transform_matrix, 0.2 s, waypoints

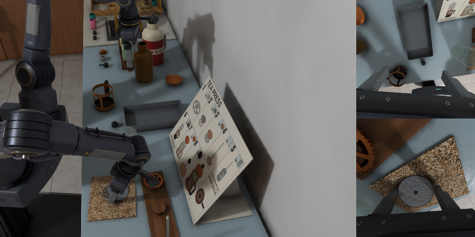R 430 -167 24, -35 11 -93, -29 -96 0, 77. L 433 231 302, 0 0 -100, 0 -100 0, 110. Base. Camera 657 -877 912, -4 78 -63, 100 6 1
right matrix: 0.890 -0.290 -0.351 0.430 -0.269 -0.957 0.109 -0.167 -0.368 -0.002 -0.930 0.024; gripper: 0.077
left matrix: 1.000 0.000 -0.002 0.433 0.000 -1.000 0.000 0.231 -0.002 0.000 -1.000 0.302; gripper: 0.110
base: 0.000 0.000 0.000

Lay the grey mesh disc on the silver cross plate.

right matrix: 0.893 -0.290 -0.344 0.430 -0.270 -0.957 0.107 -0.167 -0.360 -0.002 -0.933 0.025; gripper: 0.074
left matrix: 1.000 0.000 -0.001 0.433 0.000 -1.000 0.001 0.231 -0.001 -0.001 -1.000 0.302
